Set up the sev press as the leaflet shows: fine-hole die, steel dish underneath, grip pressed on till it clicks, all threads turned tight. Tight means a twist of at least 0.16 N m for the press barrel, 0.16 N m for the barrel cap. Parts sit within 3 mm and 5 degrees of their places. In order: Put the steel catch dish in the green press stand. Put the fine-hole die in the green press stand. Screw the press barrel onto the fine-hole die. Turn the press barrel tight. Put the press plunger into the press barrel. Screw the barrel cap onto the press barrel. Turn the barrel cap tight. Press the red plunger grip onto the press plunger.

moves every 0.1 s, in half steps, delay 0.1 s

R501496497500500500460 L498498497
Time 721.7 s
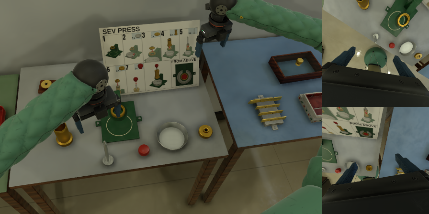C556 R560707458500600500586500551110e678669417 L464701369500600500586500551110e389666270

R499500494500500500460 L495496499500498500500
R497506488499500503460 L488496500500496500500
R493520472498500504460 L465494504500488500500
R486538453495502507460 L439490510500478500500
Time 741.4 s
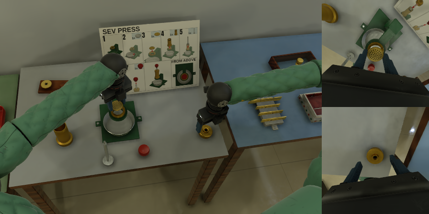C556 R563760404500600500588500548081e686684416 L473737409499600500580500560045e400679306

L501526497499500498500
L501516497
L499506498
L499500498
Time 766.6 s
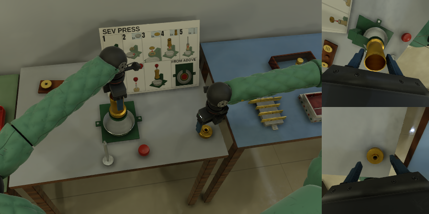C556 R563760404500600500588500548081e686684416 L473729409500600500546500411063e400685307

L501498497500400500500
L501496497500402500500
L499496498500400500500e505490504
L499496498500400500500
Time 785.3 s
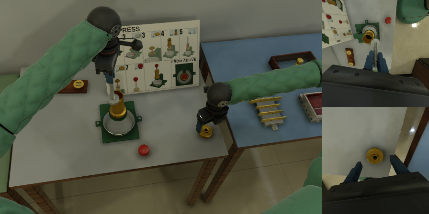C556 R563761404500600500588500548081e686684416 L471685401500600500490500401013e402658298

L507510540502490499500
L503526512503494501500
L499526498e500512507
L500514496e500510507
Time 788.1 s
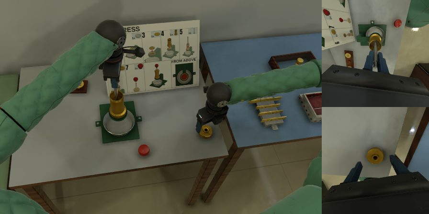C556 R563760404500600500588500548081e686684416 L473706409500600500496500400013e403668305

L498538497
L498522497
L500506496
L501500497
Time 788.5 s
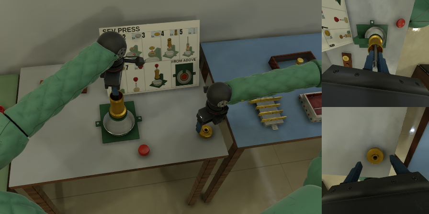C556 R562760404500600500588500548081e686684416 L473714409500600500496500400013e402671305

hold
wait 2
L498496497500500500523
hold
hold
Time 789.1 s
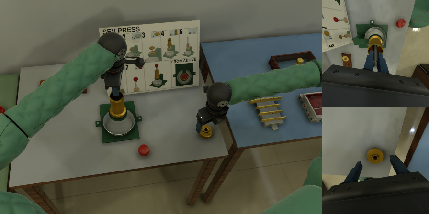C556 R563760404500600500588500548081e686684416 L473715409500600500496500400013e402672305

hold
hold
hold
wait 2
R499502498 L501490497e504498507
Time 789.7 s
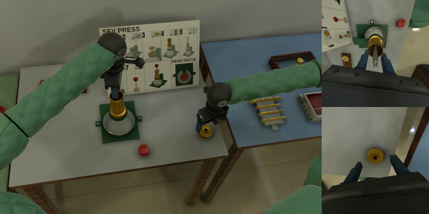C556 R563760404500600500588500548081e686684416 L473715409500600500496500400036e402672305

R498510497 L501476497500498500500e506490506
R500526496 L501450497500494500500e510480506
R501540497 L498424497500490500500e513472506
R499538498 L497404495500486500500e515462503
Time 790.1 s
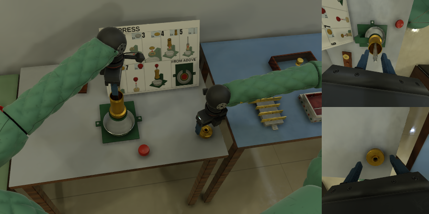C556 R562766404500600500588500548081e685686417 L473705409500600500500500400036e403666305

R499528498 L490402487500482500500e512460497
R500516496 L470430464500478500500e494476474
R499504498 L446456444502472499500e473490446
R498498497 L431488429500470500500e461508430
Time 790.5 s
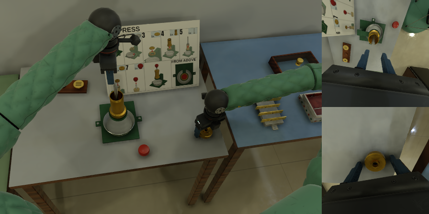C556 R562771404500600500588500548081e684687418 L468690405500600500514500401036e403659301

L428508424500470500500e458518425
L429518423500472500500e459522422
L430516425500472500500e463522422
L430516425500472500500e466526422
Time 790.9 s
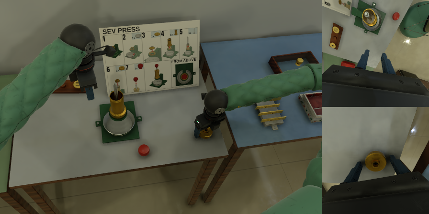C556 R562771404500600500588500548081e684688418 L453692388500600501536501407036e394661282

L432516427497474499500e469528423
L436522431497474499500e474528427
L444526440500476500500e479528436
L463526461500484500500
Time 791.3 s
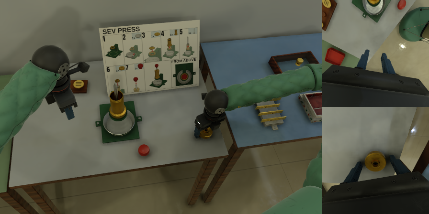C556 R562771404500600500588500548081e685688417 L437698372500600500556500417036e386668259

L482526481500492500500
L496518493498496501500
hold
R502498499
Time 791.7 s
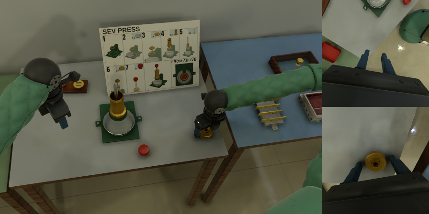C556 R562771404500600500588500548081e685688417 L435702370500600500559500419036e385670256

hold
L501498497
hold
hold
hold
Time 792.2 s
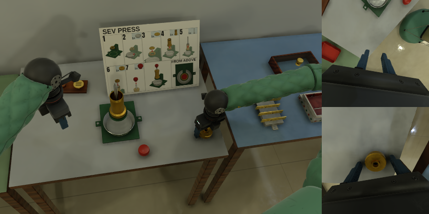C556 R562771404500600500588500548081e684688418 L435702370500600500559500419036e385670256

hold
R502498499 L502496499
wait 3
R499496498500500500460
R499496498500500500460
R502498499500500500460
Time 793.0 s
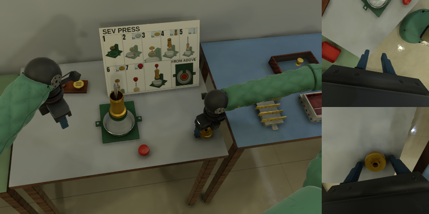C556 R562771404500600500588500548081e685688417 L435702370500600500559500419036e385670256

R502498499500500500460
R502498499500500500460
R501498497500500500490
R501498497500500500490
R499498498500500500490
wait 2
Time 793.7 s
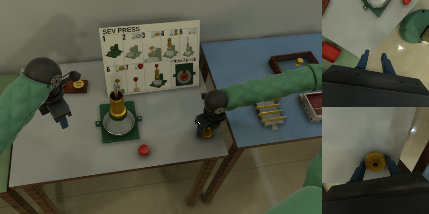C556 R562771404500600499588500548058e685688417 L435702370500600500559500419036e385670256

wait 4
R502492499
R499484498500498500500
R490464499500496500500
R478446499502494499500
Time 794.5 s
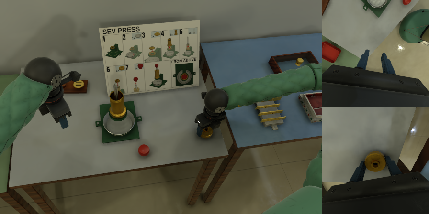C556 R562768404500600499587500549058e684687417 L435702370500600500559500419036e385670256

R463434501502492499500
R450428502500490500500e447458520
R438428501500488500500
R429426502500486500500
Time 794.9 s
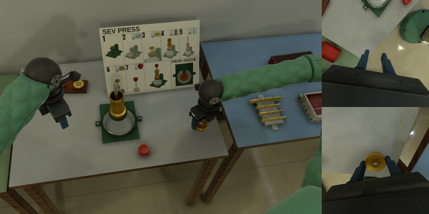C556 R553755404500600500584500554058e678681420 L435702370500600500559500419036e385670256

R423426503500486500500
R421428504501486502500e417458521
R420426503501486502500e415456517
R420426503500486500500e414462516
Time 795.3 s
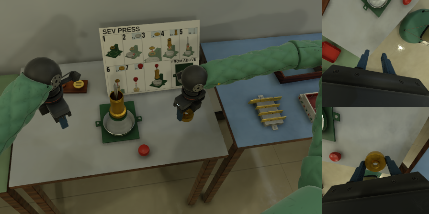C556 R536740405500600500578500563058e662671424 L435702370500600500559500419036e385670256

R419428504500486500500e413466514
R421428504501486502500e417468509
R423428503501486502500e418470506
R421426504500486500500e414470504
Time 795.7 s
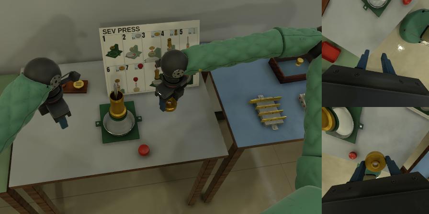C556 R518724406500600500571500571058e645662426 L435702370500600500559500419036e385670256

R421428504500486500500e415474501
R419426504501486502500e413474498
R423428503501486502500e416476496
R423428503500486500500e415476494
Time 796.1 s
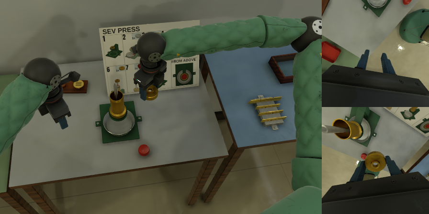C556 R500709407500600500562500578058e627654425 L435702370500600500559500419036e385670256

R424432505500486500500e414480492
R426436504501486502500e417484488
R429442505501486502500e418488487
R435452503501488502500e421494488
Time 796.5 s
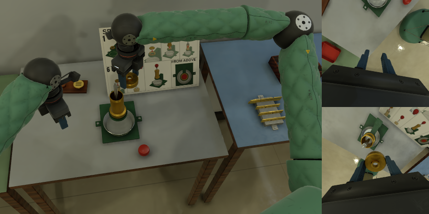C556 R483695408500600500554500584058e611648423 L435702370500600500559500419036e385670256

R453484502501490502500e440506496
R470516501500492500500e455518503
R487536501e475526508
R497546499501498502500e485530511
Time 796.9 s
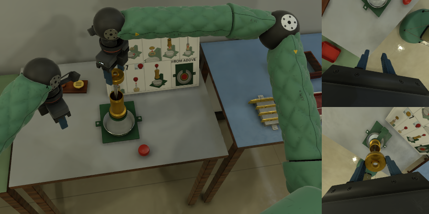C556 R473694409501600500548500588058e599647421 L435702370500600500559500419036e385670256

R503542498
R503534498 L503496498
R502524499
R502514499
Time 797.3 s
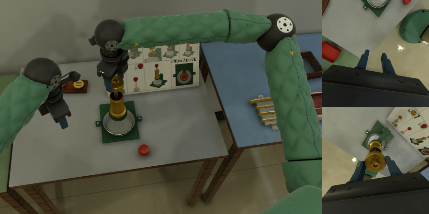C556 R472704409500600500547500588058e599652423 L435702370500600500559500419036e385670256

R503504498
hold
hold
hold
hold
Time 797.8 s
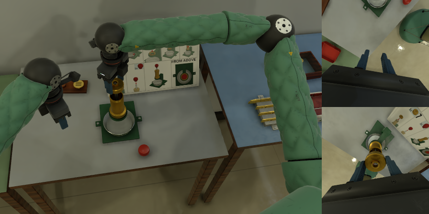C556 R473705409500600500547500588058e599653424 L435702370500600500559500419036e385670256

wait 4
R504496500
hold
hold
hold
R503498501
R503502501
R503502501
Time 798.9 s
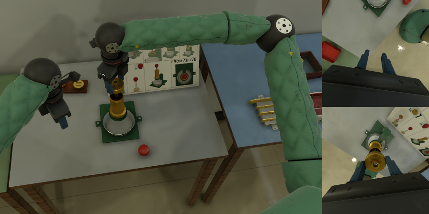C556 R473705409500600500547500588058e599653424 L435702370500600500559500419036e385670256

R502502499
R502502499
R503504498
hold
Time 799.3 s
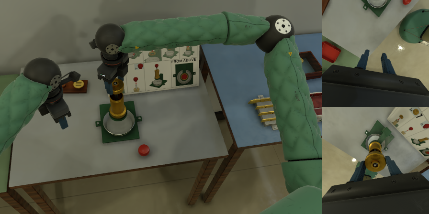C556 R473707409500600500547500588058e599654424 L435702370500600500559500419036e385670256

hold
hold
R502500499
R502506499
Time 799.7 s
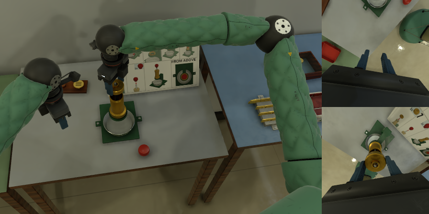C556 R473708409500600500547500588058e599654424 L435702370500600500559500419036e385670256

R503520501
R504532500e490520506
R504536500e488522507
R502532499e488524507
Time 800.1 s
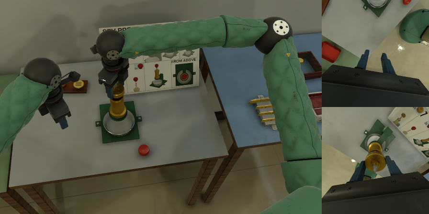C556 R473714409500600500547500588058e599656425 L435702370500600500559500419036e385670256

R502520499e487520505
R503508498e488514503
R503502498
R503502498
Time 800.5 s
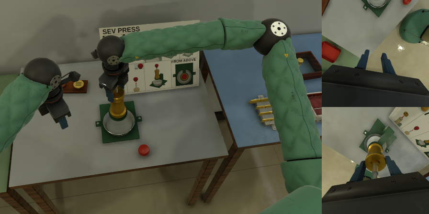C556 R473718409500600500547500588058e598658426 L435702370500600500559500419036e385670256

R503502501
hold
hold
R503496501
R503492501
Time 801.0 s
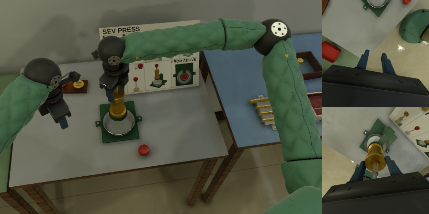C556 R473718409499600500547500588058e599659426 L435702370500600500559500419036e385670256

hold
R502492499500500500500
hold
R502498499
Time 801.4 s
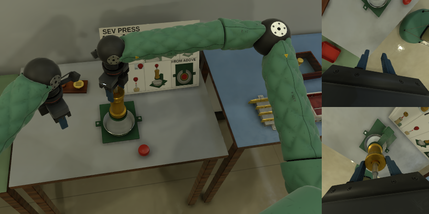C556 R473718409500600500547500588058e598658426 L435702370500600500559500419036e385670256

R503502498
R503504498
hold
hold
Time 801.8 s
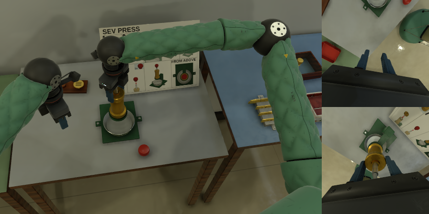C556 R473719409500600500547500588058e598659426 L435702370500600500559500419036e385670256

hold
R502500499
R502504499500506500500
R503502501500534500500
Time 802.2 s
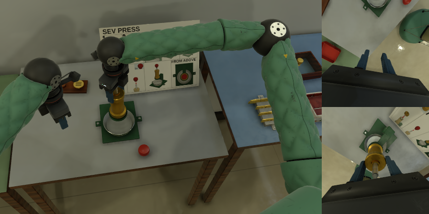C556 R472719409500600500548500588058e598659426 L435702370500600500559500419036e385670256

R503500501500568500500e490488494
R503500501500592500500
R503500501500604500500e488476488
R503500501500608500500
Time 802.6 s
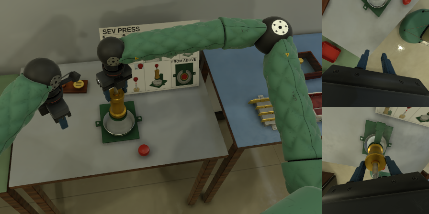C556 R473719409500600500591500541058e598653424 L435702370500600500559500419036e385670256

R503500501500610500500e489472485
R503500501502610499500
R503500501502610499500e485470483
R504500500500610500500
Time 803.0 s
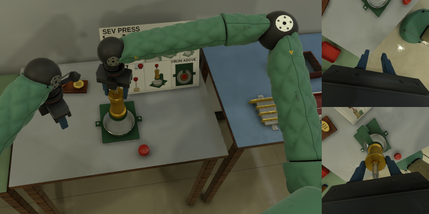C556 R473719409500600500596500471058e598648421 L435702370500600500559500419036e385670256

R504500500500610500500e486466480
R504498500502610499500
R504498500502612499500e479464475
R504498500500608500500
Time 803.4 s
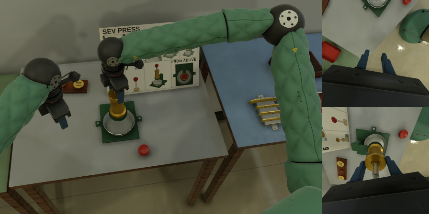C556 R473719409500600500543500410058e597638416 L435702370500600500559500419036e385670256

R504498500500610500500e477462472
R504498500500610500500
R504498500502610499500e471460466
R504498500502610499500
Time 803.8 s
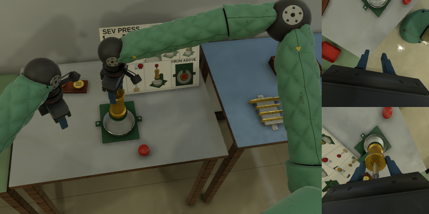C556 R473720409500600499462499408058e595629410 L435702370500600500559500419036e385670256

R504498500502608499500e465460460
R504498500502610499500
R504498500501610497500e457458451
R504498500499608498500
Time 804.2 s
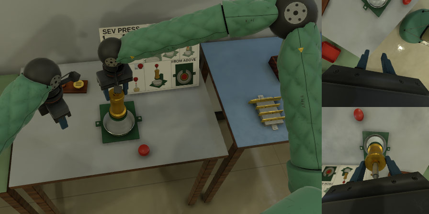C556 R473720409499600500406499466058e592618400 L435702370500600500559500419036e385670257

R504498500502606499500
R504496500501598497500e473494486
R504496500501582497500e493530527
R504496500499550498500e498534532
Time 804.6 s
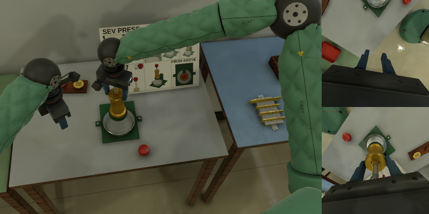C556 R473720409500600500409500541058e587609391 L435702369500600500559500419036e385670257

hold
R503496498500502500500
hold
hold
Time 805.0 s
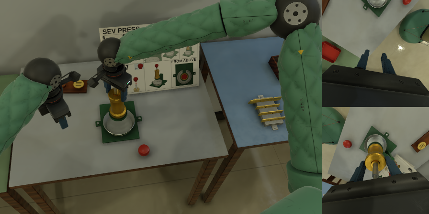C556 R473720409500600500415500553057e589612394 L435702370500600500559500419036e385670257

R504498500500500500513
hold
hold
hold
R502496499500492500500e489522520
